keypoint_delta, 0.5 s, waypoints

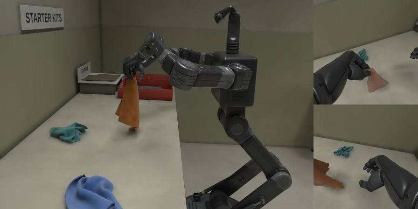R -116 358 1648, -7 86 -51, -99 1 14, 36, tips 15 21 124, 21 72 125, 4 72 125, -13 73 122, -27 74 109. L -117 276 1407, -2 91 41, 100 0 5, 0, tips 16 -37 126, 22 -50 126, 4 -53 127, -12 -47 122, -28 -49 109. Base. Camera 602, 1 29 96, 100 -4 0

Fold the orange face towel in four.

R489558527515470464505470454t500500500i500500501m500500500r500500499l500500500 L487445515504516452504516454t502472489i498515494m501509496r500500500l500500500 B500500500
